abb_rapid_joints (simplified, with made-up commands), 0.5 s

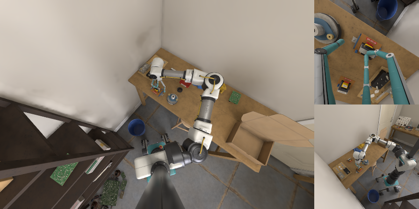R joints 115 36 -109 101 102 -79 24, 631 -148 91, 1 0 -100, 79 61 1, 53, tips 0 -85 200, 6 3 199, -6 3 199. Torso joints 263. Base. Head -14 69. Camera 132 -21 961, 35 -9 -93, -25 -97 0
MoveAbsJ [114.6,36.2,-109.1,100.8,102.3,-79.3,23.7], v10, fine, tool0;
g_MoveTo 52.8;
Set_thumb [0.0,-84.9,199.5];
Set_index [6.0,3.2,199.3];
Set_middle [-6.2,2.6,199.3];
Set_torso [263.0];
Set_base [0.0,0.0,0.0];
Set_head [-14.5,68.8];

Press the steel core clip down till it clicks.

MoveAbsJ [112.8,36.0,-109.8,100.5,100.8,-78.0,23.7], v30, fine, tool0;
g_MoveTo 53.4;
Set_thumb [0.0,-85.1,199.5];
Set_index [4.5,5.0,200.5];
Set_middle [-2.7,7.5,200.6];
Set_base [-0.1,0.1,0.0];
